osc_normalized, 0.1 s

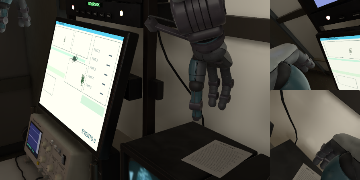R 564 -698 368, -1 1 -100, 88 -47 -1, 72, tips 22 13 153, 30 105 155, 6 105 154. L 820 -96 508, 0 0 -100, -100 0 0, 119, tips 21 13 152, 30 -130 154, 6 -130 154. Camera -130 -659 628, 93 17 -31, 18 -98 0

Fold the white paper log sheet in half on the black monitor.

[0.006, -0.072, -0.120, 0.002, -0.001, -0.066, -0.12, 0.000, 0.016, 0.001, 0.000, -0.016, 0.000, 0.000, -0.013, 0.000, 0.000, 0.000, 0.000, 0.000, 0.000, 0.000, -1.00, 0.000, 0.000, 0.000, 0.000, 0.000, 0.000, 0.000, 0.000, 0.000]
